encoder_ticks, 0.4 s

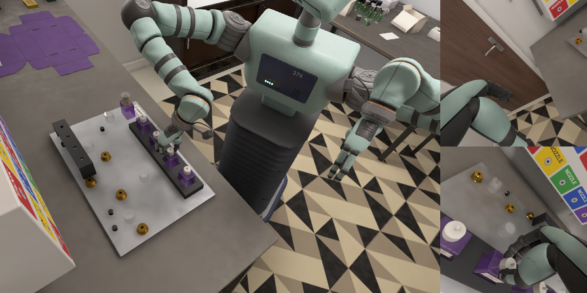R joints 109 63 -100 122 102 -101 148, 476 -194 91, -17 0 -99, 81 -57 -14, 14, tips 12 25 105, 20 51 105, 5 52 106. L joints 98 92 -45 134 128 -110 104, 414 228 310, 0 0 -100, -100 0 0, 81, tips 13 10 103, 18 -89 104, 3 -90 105. Torso joints 184. Base. Camera 905 119 784, -60 -22 -77, -49 86 14
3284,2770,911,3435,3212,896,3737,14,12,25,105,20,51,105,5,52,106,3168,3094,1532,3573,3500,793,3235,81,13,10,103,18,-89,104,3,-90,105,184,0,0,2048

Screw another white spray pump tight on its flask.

3230,2821,964,3474,3106,972,3509,20,12,22,105,20,55,105,5,56,106,3169,3092,1532,3574,3501,791,3237,81,13,10,103,18,-89,104,3,-90,105,184,0,0,2048
